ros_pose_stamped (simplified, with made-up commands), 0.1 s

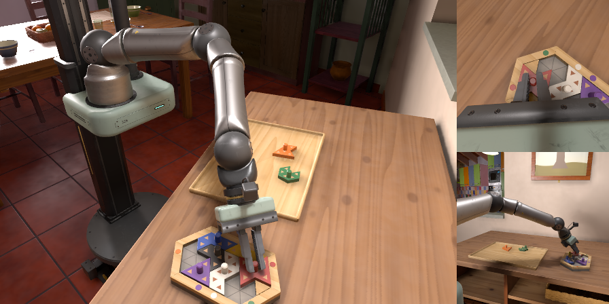R 787 -149 48, 56 -33 -76, -50 -87 1, 12. Base. Camera 1028 -481 593, -56 60 -57, 73 68 0
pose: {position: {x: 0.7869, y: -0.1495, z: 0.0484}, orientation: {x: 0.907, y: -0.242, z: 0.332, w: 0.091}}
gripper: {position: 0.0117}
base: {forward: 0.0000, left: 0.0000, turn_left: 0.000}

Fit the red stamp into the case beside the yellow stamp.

pose: {position: {x: 0.7871, y: -0.1496, z: 0.0457}, orientation: {x: 0.907, y: -0.242, z: 0.331, w: 0.091}}
gripper: {position: 0.0000}
base: {forward: 0.0000, left: 0.0001, turn_left: 0.000}
